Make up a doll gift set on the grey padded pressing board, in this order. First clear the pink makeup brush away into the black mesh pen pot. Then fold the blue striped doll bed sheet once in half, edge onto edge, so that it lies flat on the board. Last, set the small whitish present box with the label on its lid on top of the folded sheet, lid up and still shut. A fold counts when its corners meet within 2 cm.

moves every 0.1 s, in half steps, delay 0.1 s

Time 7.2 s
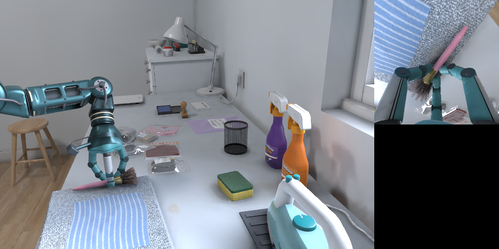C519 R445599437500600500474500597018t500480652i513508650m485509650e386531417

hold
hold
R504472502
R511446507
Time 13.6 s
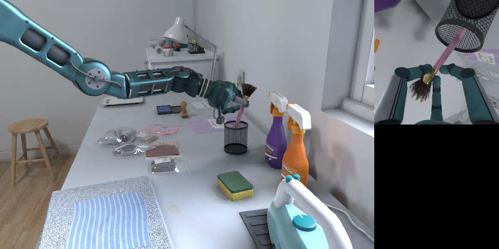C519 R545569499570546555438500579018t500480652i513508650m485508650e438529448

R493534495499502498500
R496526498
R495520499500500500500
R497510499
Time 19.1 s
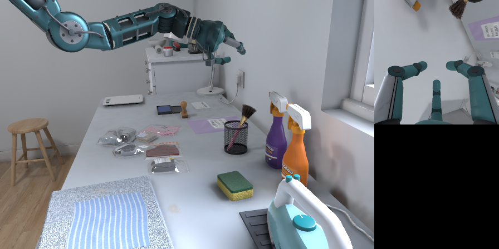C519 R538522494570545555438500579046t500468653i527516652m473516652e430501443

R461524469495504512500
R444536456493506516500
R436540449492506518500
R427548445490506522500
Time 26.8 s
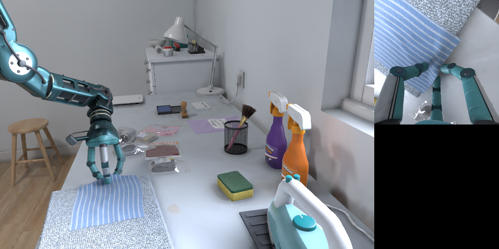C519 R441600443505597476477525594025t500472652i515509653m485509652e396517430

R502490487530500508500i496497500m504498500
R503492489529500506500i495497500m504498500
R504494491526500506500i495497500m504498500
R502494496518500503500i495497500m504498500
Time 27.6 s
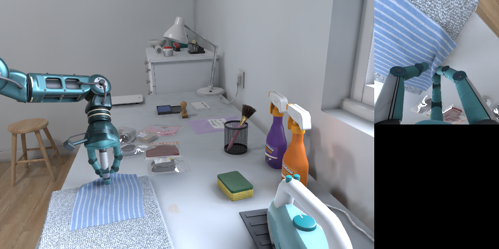C519 R442598441500600500476500597012t500472652i506503654m492505654e389519420

Rm507496499
Rm507496498
Rt500509497i486492491m513492492
Rt500505500i495497497m507496497
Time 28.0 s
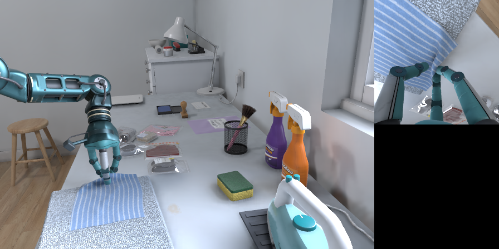C519 R441598441500600500476500597010t500474652i505503655m493504655e389519420

Rt500504501
R500498500t500502502
Rt500504500
Rt500506499
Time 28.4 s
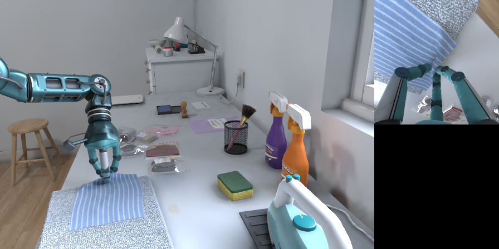C519 R442597441500600500476500597006t500480653i506503655m493504655e389519419

Rt500506499
R500498500t500505500
Rt500504500
Rt500504500
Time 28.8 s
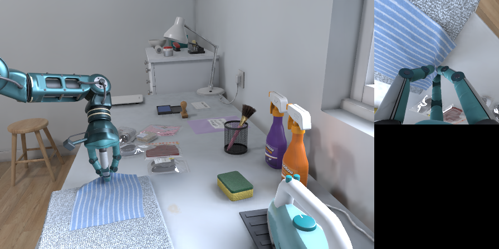C519 R442597441500600500476500597002t500486652i506503655m493504655e388519419

Rt500504500
Rt500504500
Rt500505500
Rt500506499
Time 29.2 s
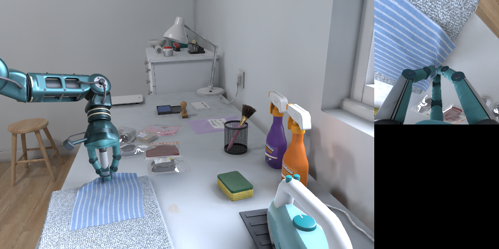C519 R441597441500600500476500597001t500489653i506503655m493504655e388519419

Rt500512493i480489487m520488487
Rt500523485i467481473m534480472
Rt500532477i459477458m542476457
hold
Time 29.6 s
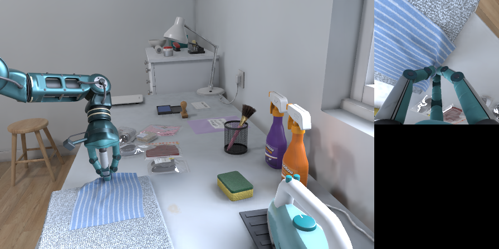C519 R441597441500600500476500597000t500490653i504502654m494503655e388519419

hold
hold
hold
hold
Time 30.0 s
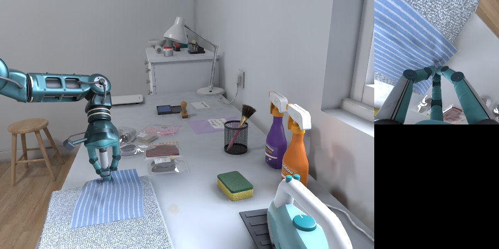C519 R441597441500600500476500597000t500490653i505503654m495503655e388519419

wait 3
R500498500503500501500
R501494495511500503500
R504488486521500504500
R504488479529500506500
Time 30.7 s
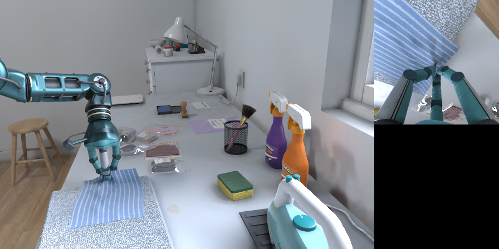C519 R442596441498600505476495597000t500490653i505503654m495503655e386519417

R504492475533500509500
R504496475535500508500
R507498475535500508500
R508500470535500508500
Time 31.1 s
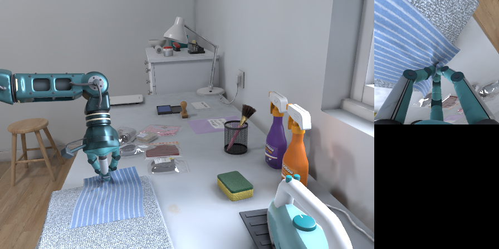C519 R442595436493595529477470593000t500490653i505503654m495503655e382519415

R509500464532500507500
R508500463522500506500
R509502460511500503500
R509502456
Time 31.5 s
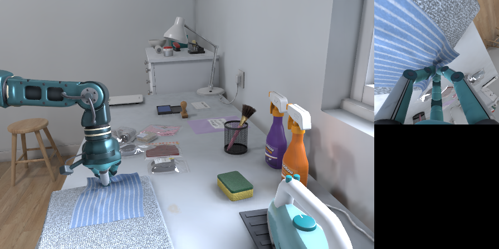C519 R444594430488587548479451585000t500490653i505503655m495503654e384519416

R510504453
R511506447495500499500
R513508442489500497500
R513510442485500497500
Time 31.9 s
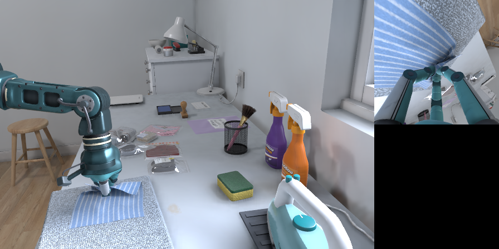C519 R446596419489588547479452585000t500490653i505503655m495503654e386519416

R514508444484500496500
R511504447485500497500
R510502453487500498500
R509500460491500496500
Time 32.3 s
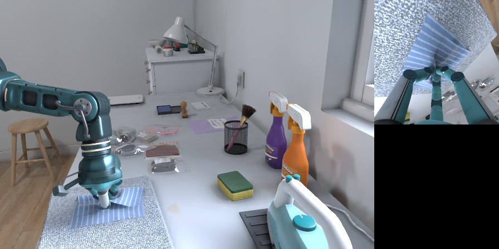C519 R449597407491592537478461590000t500490653i505503654m495503655e389519415

R509500467494500497500
R506500474
R504500479
R503500489
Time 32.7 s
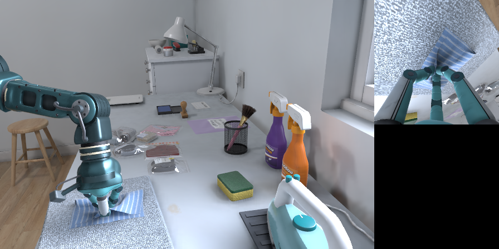C519 R450597400492594534477465591000t500490653i505503654m495503655e390519414

hold
R500500500
hold
hold
R500496500t500526482i465480466m535480466
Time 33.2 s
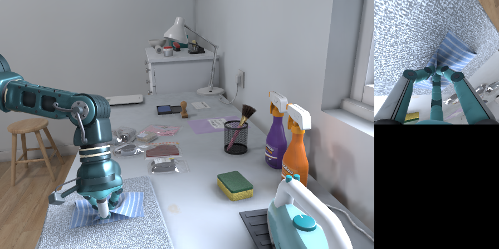C519 R451597399492594534477465591000t500490653i505503654m495503655e391519414

R501494497t500500495i491495488m509495488
R501490497t500469500i525514499m475514499
R500484496t500462501i537521499m463521499
R500478496t500465502i540523502m461523501
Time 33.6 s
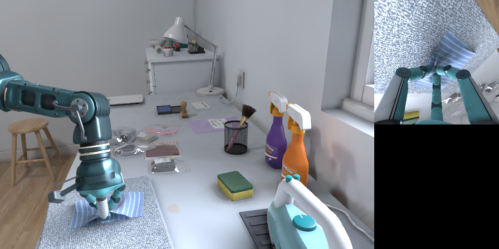C519 R451595398492594534477465591041t500465653i522513653m478513653e390519414

R500472496t500482499i524514499m476514499
R501464497i511506499
R501458502498498501500m497502500
R502452524497490499500
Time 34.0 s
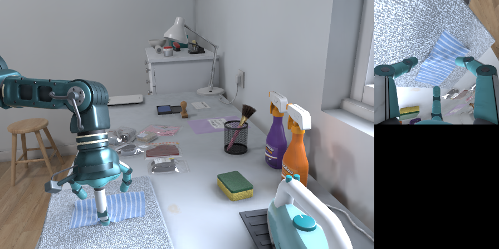C519 R451588398492594533477466591089t500447652i546527652m454527652e389519415

R504452551497482495500
R504456579496474493500
R504464599494470494500
R507470612494468494500
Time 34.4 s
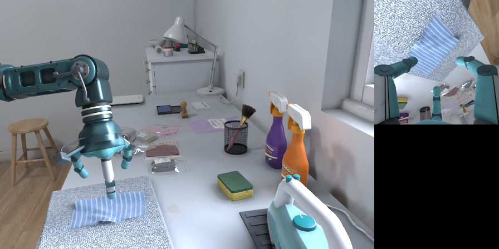C519 R452578413490596528460471587090t500447652i546527652m454527653e385519416

R508474618496468493500
R508476618496468493500
R508478618496468493500
R506478619496468493500
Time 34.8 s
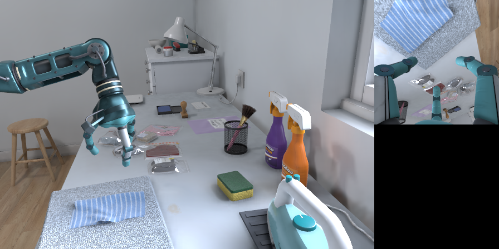C519 R453573437490597521440477576090t500447652i546527652m454527653e387519417

R506478619496468493500
R507480621496468493500
R507480621496468493500
R509478620496468493500
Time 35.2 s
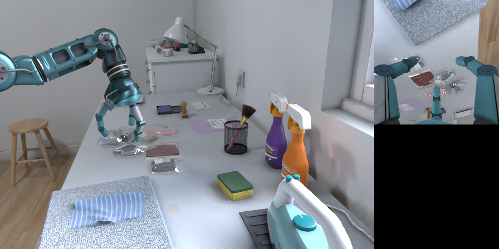C519 R455569462491599514422484561090t500447652i546527652m454527653e395518425

R508478618496468493500
R505478617496468493500
R505478617496468493500
R506478619495468491500
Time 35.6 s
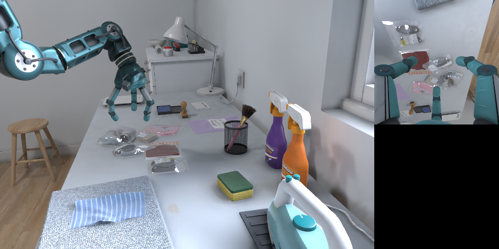C519 R456564487493599508409490541090t500447652i546527652m454527653e403514439

R506478619493468492500
R505480613494468494500
R506480605496470493500
R506482594497474495500
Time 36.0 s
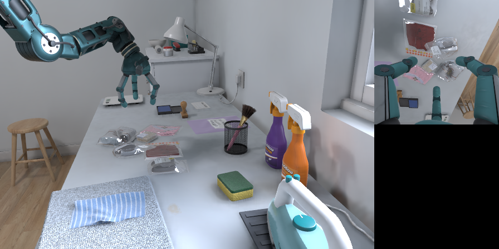C519 R458560511497600502402497520090t500447652i546527652m454527653e408505457

R505484580497478495500
R502488563500484496500
R501492546500488496500
R501494525
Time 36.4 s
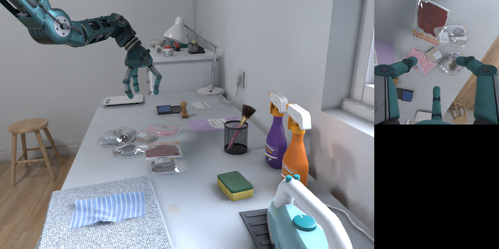C519 R459558525500600500400500507090t500447652i546527652m454527653e411496468

hold
hold
hold
hold
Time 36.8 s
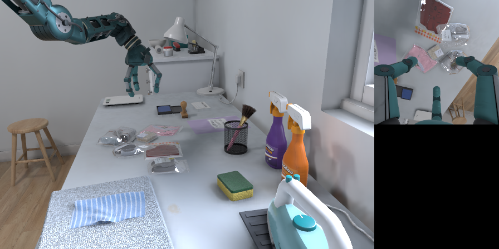C519 R459557526501600500400501506090t500447652i546527652m454527653e411495469

R500502500
R500508500e500508500
R500520500e500520500
R500534500e500534500
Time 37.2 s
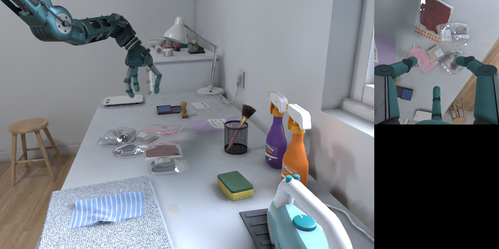C519 R459559526501600500400501506090t500447652i546527652m454527653e411497469

R500546500e500542500
R500554500e500544500
R500550500e500542500
R500542500e500540500
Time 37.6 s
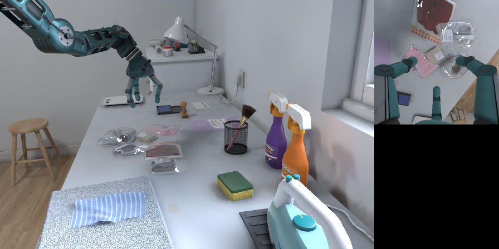C519 R459570526501600500400501506090t500447652i546527652m454527653e411506469

R500540500e500540500
R500540500e500540500
R500540500e500540500
R500540500e500540500
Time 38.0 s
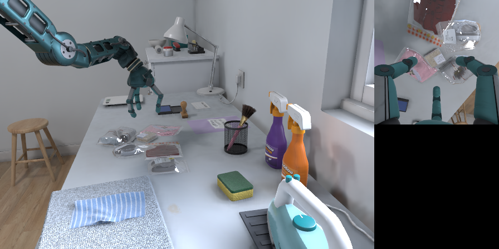C519 R459577526501600500400501506090t500447652i546527652m454527653e411513469

R500538500e500540500
R500538500e500542500
R500542500e500544500
R500540500e500544500
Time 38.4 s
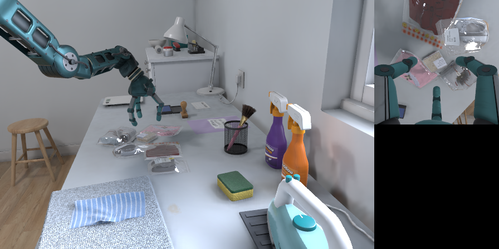C519 R459587526501600500400501506090t500447652i546527652m454527653e411524469

R500530500e500544500
R500516500e499530498
hold
hold
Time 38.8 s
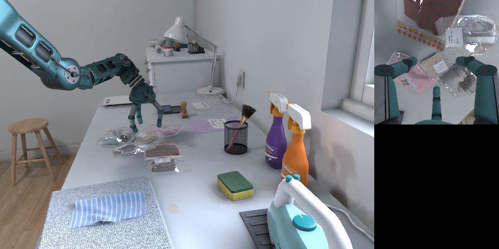C519 R459591526501600500400501506090t500447652i546527652m454527653e411530468

hold
hold
R500518504500496500500t500503500i497498500m503499500
R501536509501494502500t500508500i491495499m509495499
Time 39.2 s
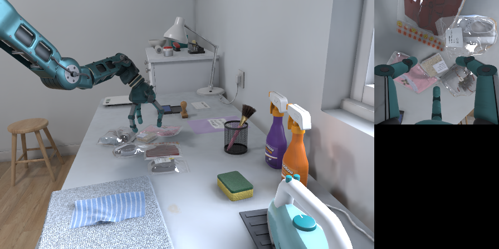C519 R459592526501600500400501505089t500447652i546526652m454526653e411529469

R502542511t500502500i498499500m501499500
R502538508500498500500m499500500
R500532504
R498524501
